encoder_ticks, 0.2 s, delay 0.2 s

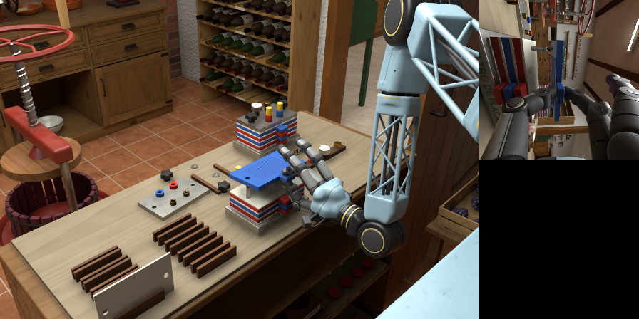R joints 37 74 6 123 -39 -105 -15, 679 -191 152, 100 3 8, -8 -1 100, 4, tips 0 -14 174, 30 95 176, 0 13 178, -30 94 176. Torso joints 686. Base. Camera -8 564 810, 65 -56 -51, -66 -75 -1
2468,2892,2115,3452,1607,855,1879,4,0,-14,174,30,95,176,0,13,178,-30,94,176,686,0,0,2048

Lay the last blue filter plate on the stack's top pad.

2489,2899,2131,3446,1589,867,1863,0,0,19,155,30,94,177,0,-41,135,-30,95,176,684,0,0,2048
